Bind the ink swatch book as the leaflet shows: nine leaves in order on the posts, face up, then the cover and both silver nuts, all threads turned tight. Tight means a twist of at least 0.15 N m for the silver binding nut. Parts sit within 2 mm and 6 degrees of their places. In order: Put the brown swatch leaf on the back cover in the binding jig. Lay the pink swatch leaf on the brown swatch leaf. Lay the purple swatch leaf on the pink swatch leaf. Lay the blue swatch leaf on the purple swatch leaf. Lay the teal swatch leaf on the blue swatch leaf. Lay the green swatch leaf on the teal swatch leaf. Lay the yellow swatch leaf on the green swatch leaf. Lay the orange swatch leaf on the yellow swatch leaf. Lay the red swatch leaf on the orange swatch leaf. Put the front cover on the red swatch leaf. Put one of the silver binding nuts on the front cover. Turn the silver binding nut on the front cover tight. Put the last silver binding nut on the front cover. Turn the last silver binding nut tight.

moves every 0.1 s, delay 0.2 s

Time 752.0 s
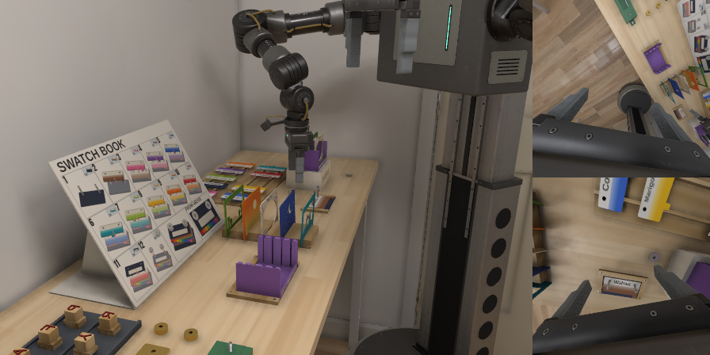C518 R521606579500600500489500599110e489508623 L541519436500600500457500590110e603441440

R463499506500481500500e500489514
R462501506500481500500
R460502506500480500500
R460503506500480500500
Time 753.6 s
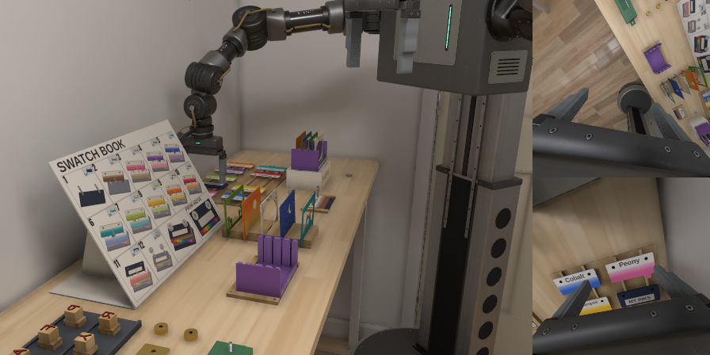C518 R453613589501600500407501537110e488506625 L541520436500600500456500590110e603441440

hold
hold
hold
hold
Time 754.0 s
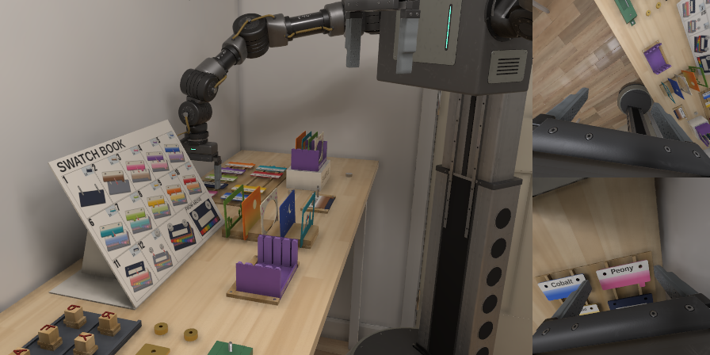C518 R450617589500600500406500533110e489511622 L541519436500600500457500590110e603441440

R498507501
R497514501
R498516501
R499512500
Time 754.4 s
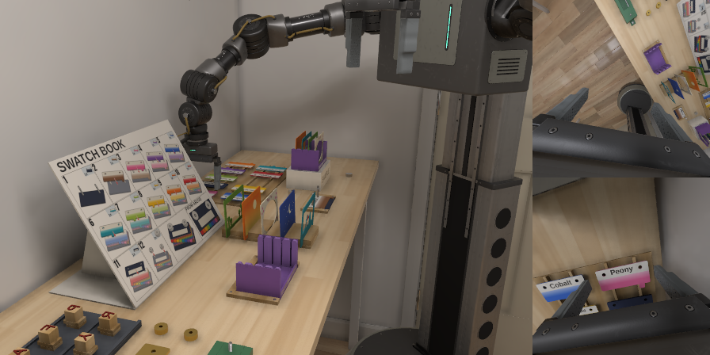C518 R450618590500600500406500533110e489512622 L541519436500600500457500590110e603441440

R500507500
R500503500
R500501500
hold
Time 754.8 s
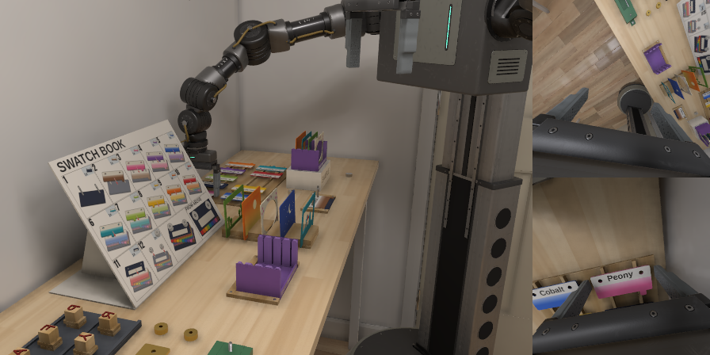C518 R449623590500600500406500533110e490516620 L541520436500600500457500590110e603441440

hold
R501500500500500500497
hold
hold
R500500500500500500497
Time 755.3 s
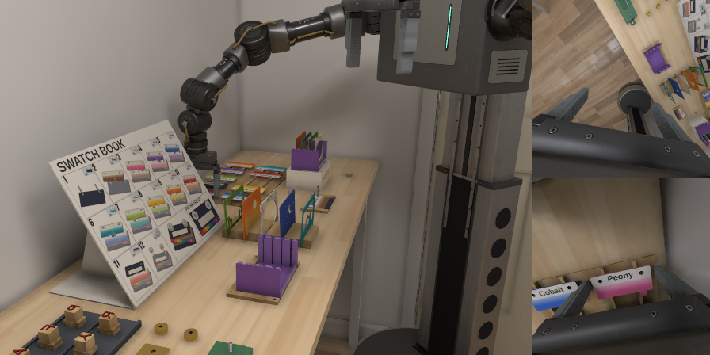C518 R450623590500600500406500533109e490516619 L541520436500600500457500590110e603441440

hold
R500500500500500500497
hold
R500500500500500500497
